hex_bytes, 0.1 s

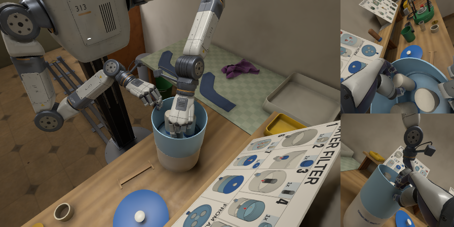R -60 514 486, 46 82 -34, 66 -57 -49, 0, tips 15 39 124, 24 54 125, 7 53 125, -10 43 56, -22 42 51. L 12 521 378, 0 100 0, 27 0 96, 26, tips 15 -18 124, 15 -73 125, 6 -45 63, -10 -43 56, -22 -42 51. Base. Camera 781, -2 75 66, 100 2 0

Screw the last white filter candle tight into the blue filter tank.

800800800800800800FFF8008008008008008008008008008008008008008008007FF7FE7FA8027F78E0E3D800800800800800800800800800800800800800800800800800800
